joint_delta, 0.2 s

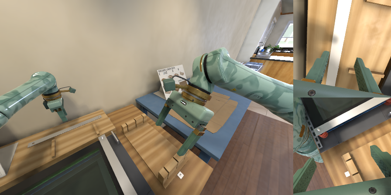R joints 104 38 -68 115 151 -105 0, 393 -67 294, -20 43 -88, 91 42 0, 100. L joints 95 45 -67 48 118 -124 -10, 620 465 166, 0 -1 -100, -80 -60 1, 47. Torso joints 246. Base. Head 0 30. Camera 197 0 535, 87 0 -50, 0 -100 0

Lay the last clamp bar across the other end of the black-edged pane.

L503474502435467522473500 B500500500
